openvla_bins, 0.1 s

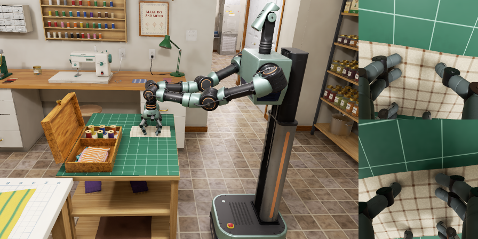R -165 31 1693, -3 92 38, 100 4 -1, 48, tips 0 -33 145, 12 32 146, -12 32 146. L -160 74 1597, -4 91 41, -99 3 -15, 48, tips 0 33 145, 12 -32 146, -12 -32 146. Base. Camera 1582, 3 -92 -40

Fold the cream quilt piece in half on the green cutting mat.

128 129 129 128 128 128 97 128 128 128 128 128 128 128 128 128 128 129 129 128 128 128 97 128 128 128 128 128 128 128 128 128 128 128 128
